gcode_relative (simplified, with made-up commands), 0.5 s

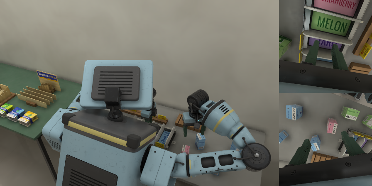R 330 -297 233, 0 0 -100, -51 86 0, 72. L 418 -18 112, 0 0 -100, 100 1 0, 30. Base. Camera -495 -457 1104, 70 38 -61, 44 -90 -5

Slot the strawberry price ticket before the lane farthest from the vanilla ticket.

T2 G91 G1 X114.5 Y52.7 Z-4.9 A0.0 B0.3 C-0.3 S29.7
